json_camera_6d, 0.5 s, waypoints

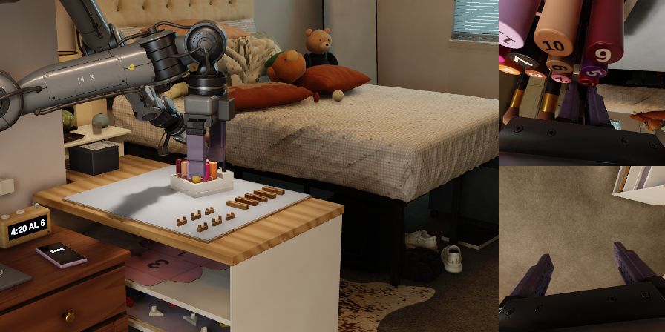R -74 -8 1316, 0 96 27, 28 -25 93, 94. L -132 -39 2236, 56 57 60, -60 -21 77, 15. Base. Camera 1460, 0 -96 -27
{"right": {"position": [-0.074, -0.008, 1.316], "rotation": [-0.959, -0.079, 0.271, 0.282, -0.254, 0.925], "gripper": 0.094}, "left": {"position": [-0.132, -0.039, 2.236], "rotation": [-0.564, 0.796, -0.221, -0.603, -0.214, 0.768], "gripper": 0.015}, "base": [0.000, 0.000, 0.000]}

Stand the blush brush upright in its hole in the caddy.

{"right": {"position": [-0.074, -0.008, 1.316], "rotation": [-0.959, -0.079, 0.271, 0.282, -0.254, 0.925], "gripper": 0.094}, "left": {"position": [-0.132, -0.038, 2.236], "rotation": [-0.564, 0.796, -0.221, -0.603, -0.214, 0.768], "gripper": 0.030}, "base": [0.000, 0.000, 0.000]}
